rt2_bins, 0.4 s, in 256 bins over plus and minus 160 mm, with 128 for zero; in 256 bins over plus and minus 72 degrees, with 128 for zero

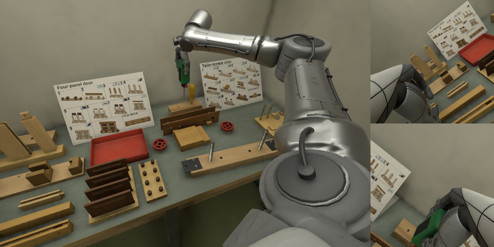R 721 -561 1129, 0 -1 -100, 96 -29 0, 36, tips 14 23 134, 25 75 136, 7 76 135, -12 75 132. L 576 238 1116, 0 0 -100, -94 34 0, 8, tips 17 -33 123, 18 -68 123, 6 -47 80, -11 -43 71. Base. Head -41 40. Camera 121 -57 1477, 58 -50 -65, -65 -76 0

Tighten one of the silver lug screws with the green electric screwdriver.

0 119 130 104 128 128 129 203 128 128 128 128 128 128 128 128 128 128 128 128 128 128 128 128 128 128 234 128 128 128 128 128 128 128 128 128 128 128 128 128 128 128 128 128
